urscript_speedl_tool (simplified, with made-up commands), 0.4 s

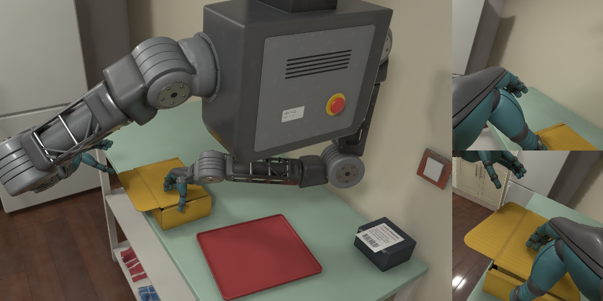R -124 771 944, -25 97 -1, -50 -12 86, 79, tips 15 0 124, 21 92 126, 4 94 125, -13 95 122. L -338 703 1050, 81 44 38, 24 35 -91, 94, tips 15 8 124, 21 -101 125, 4 -102 125, -12 -102 122. Base. Camera 865, 2 53 85, 100 -5 0

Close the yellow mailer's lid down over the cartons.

right: speedl(in_tool([-0.001, -0.001, 0.001, 0.01, 0.00, 0.00]), a=5)
right: rq_move(43)
right: set_thumb([0.000, 0.000, 0.000])
right: set_index([0.000, 0.000, 0.000])
right: set_middle([0.000, 0.000, 0.000])
right: set_ring([0.000, 0.000, 0.000])
left: speedl(in_tool([-0.002, 0.057, -0.004, -0.31, -0.31, 0.56]), a=5)
left: rq_move(4)
left: set_thumb([0.000, 0.000, 0.000])
left: set_index([0.000, 0.000, 0.000])
left: set_middle([0.000, 0.000, 0.000])
left: set_ring([0.000, 0.000, 0.000])
set_base([0.000, 0.000, 0.000])
